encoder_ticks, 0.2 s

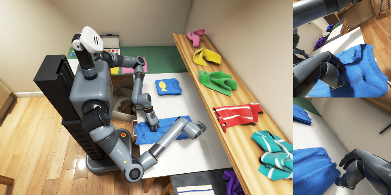R joints 28 44 -24 103 49 -63 7, 644 -202 876, 9 6 -99, 87 49 11, 34, tips 17 21 124, 26 72 125, 6 72 125, -15 72 121. L joints 57 38 -85 127 30 -58 48, 368 -113 823, 0 0 -100, -47 88 -1, 18, tips 17 -30 124, 25 -64 125, 6 -64 125, -14 -64 121. Torso joints 604. Base. Camera 230 -573 1721, 13 63 -77, 99 -14 5
2362,2553,1775,3221,2603,1331,2127,34,17,21,124,26,72,125,6,72,125,-15,72,121,2692,2483,1077,3496,2385,1391,2599,18,17,-30,124,25,-64,125,6,-64,125,-14,-64,121,604,0,0,2048

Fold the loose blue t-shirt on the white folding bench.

2361,2552,1775,3223,2601,1330,2129,34,17,21,124,26,72,125,6,72,125,-15,72,121,2697,2493,1095,3518,2388,1370,2615,40,17,-17,123,26,-76,125,6,-76,125,-15,-75,121,604,0,0,2048
